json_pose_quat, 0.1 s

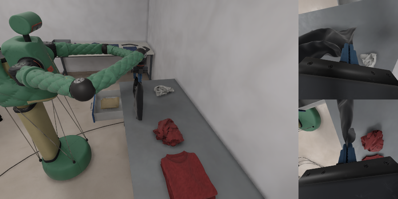R 844 -241 1237, -1 0 -100, 100 0 -1, 2. L 844 42 1119, 0 1 -100, 38 92 0, 2. Base. Camera 655 -1284 1814, 21 78 -58, 97 -22 5
{"right": {"position": [0.844, -0.241, 1.237], "rotation": [0.003, -0.709, -0.706, 0.001], "gripper": 0.002}, "left": {"position": [0.844, 0.042, 1.119], "rotation": [0.003, -0.195, -0.981, -0.003], "gripper": 0.002}, "base": [0.000, 0.000, 0.000]}

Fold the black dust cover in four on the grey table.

{"right": {"position": [0.861, -0.229, 1.265], "rotation": [0.002, -0.708, -0.706, 0.001], "gripper": 0.000}, "left": {"position": [0.862, 0.015, 1.095], "rotation": [0.001, -0.118, -0.993, 0.000], "gripper": 0.000}}
